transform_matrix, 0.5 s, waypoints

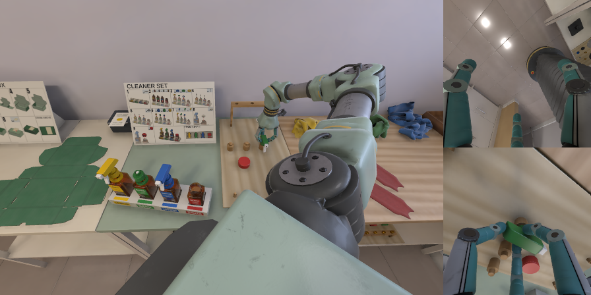R 281 -663 69, 0 0 -100, -65 76 0, 30, tips 0 -30 146, 17 9 146, -17 9 146. L 304 428 349, 0 0 -100, 50 -87 0, 142, tips 0 82 147, 71 -41 147, -71 -41 147. Base. Head -52 47. Camera 72 -64 657, 41 -53 -74, -79 -61 0
right matrix: -0.760 -0.650 0.002 0.281 -0.650 0.760 0.002 -0.663 -0.003 0.000 -1.000 0.069; gripper: 0.030; thumb: 0.000 -0.030 0.146; index: 0.017 0.009 0.146; middle: -0.017 0.009 0.146
left matrix: 0.866 0.500 -0.005 0.304 0.500 -0.866 0.000 0.428 -0.004 -0.002 -1.000 0.349; gripper: 0.142; thumb: 0.000 0.082 0.147; index: 0.071 -0.041 0.147; middle: -0.071 -0.041 0.147
base: 0.000 0.000 0.000
head: -0.909 0.826

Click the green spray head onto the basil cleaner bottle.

right matrix: -0.768 -0.640 0.006 0.294 -0.640 0.768 -0.004 -0.631 -0.002 -0.006 -1.000 0.157; gripper: 0.015; thumb: 0.000 -0.015 0.140; index: -0.002 0.000 0.135; middle: 0.003 -0.001 0.135
left matrix: 0.866 0.500 -0.004 0.304 0.500 -0.866 -0.002 0.428 -0.005 -0.001 -1.000 0.349
head: -0.907 0.826
